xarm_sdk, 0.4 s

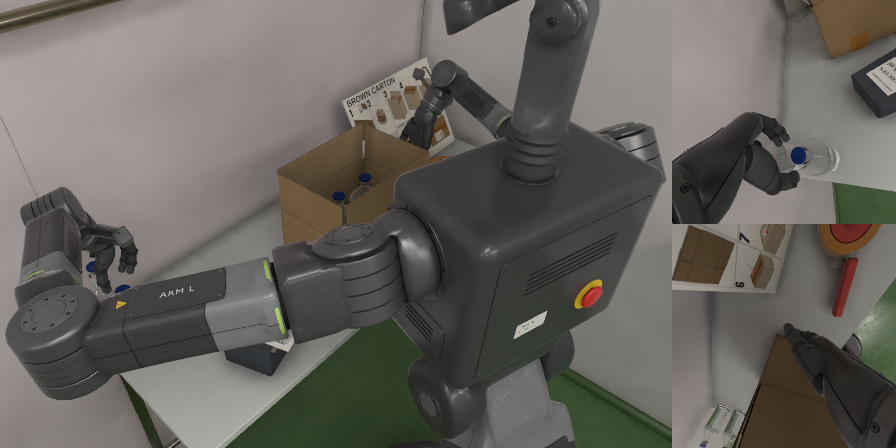R 586 -215 981, 5 95 -29, -1 -29 -96, 28, tips 55 104 74, 26 141 101, 4 154 102, -18 145 97, -40 123 85. L 475 466 980, -4 16 -99, -73 67 14, 47, tips 15 -15 124, 24 -78 125, 6 -78 126, -10 -40 66, -21 -39 60. Base. Camera -367 460 1705, 67 -37 -64, -49 -87 -2
right.set_servo_cartesian([586.4, -214.7, 981.1, -107.0, 0.0, -3.0])
right.set_gripper_position(251)
right.move_thumb(55.5, 103.8, 74.2)
right.move_index(26.1, 140.6, 100.7)
right.move_middle(4.0, 153.6, 101.6)
right.move_ring(-17.6, 145.2, 97.1)
right.move_little(-39.5, 122.8, 85.3)
left.set_servo_cartesian([475.4, 466.1, 980.1, 172.2, 5.0, -133.4])
left.set_gripper_position(420)
left.move_thumb(14.7, -15.5, 124.2)
left.move_index(23.6, -77.9, 125.4)
left.move_middle(6.0, -78.0, 125.7)
left.move_ring(-9.6, -40.1, 65.7)
left.move_little(-21.3, -38.8, 59.7)
base.move(0.0, 0.0, 0.0)

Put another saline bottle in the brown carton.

right.set_servo_cartesian([586.0, -215.0, 981.4, -106.9, -0.1, -3.0])
right.set_gripper_position(243)
right.move_thumb(55.1, 104.2, 73.9)
right.move_index(26.2, 141.8, 98.4)
right.move_ring(-17.5, 145.2, 97.2)
right.move_little(-39.5, 122.9, 85.2)
left.set_servo_cartesian([475.1, 464.9, 977.6, 172.2, 5.2, -133.5])
left.set_gripper_position(421)
left.move_thumb(14.7, -15.5, 124.3)
left.move_index(23.6, -78.7, 125.2)
left.move_little(-21.2, -38.7, 59.8)
base.move(0.1, 0.0, 0.0)
